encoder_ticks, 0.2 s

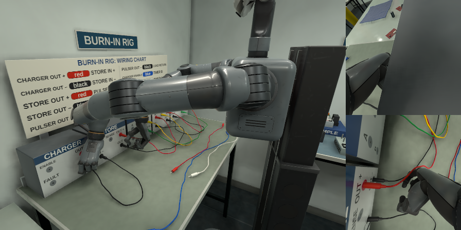R joints 77 39 -85 85 -95 66 16, 539 30 66, 48 53 -70, -50 -50 -71, 12, tips 18 26 107, 26 67 109, 6 44 75, -13 40 66. L joints 78 41 -93 58 -101 79 -30, 650 190 35, 28 -22 -93, 29 -91 30, 0, tips 13 -38 106, 25 -56 109, 6 -45 63, -14 -43 56. Torso joints 672. Base. Camera 131 707 495, 27 -90 -33, -96 -29 0
2922,2489,1083,3018,964,2796,2229,12,18,26,107,26,67,109,6,44,75,-13,40,66,2941,2510,995,2712,901,2946,1710,0,13,-38,106,25,-56,109,6,-45,63,-14,-43,56,672,0,0,2048

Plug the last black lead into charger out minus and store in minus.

2919,2488,1083,3011,966,2795,2222,12,18,26,107,26,67,109,6,44,75,-13,40,66,2909,2532,1042,2679,966,2913,1623,0,22,-58,93,24,-34,93,6,-45,63,-13,-42,57,671,0,0,2048
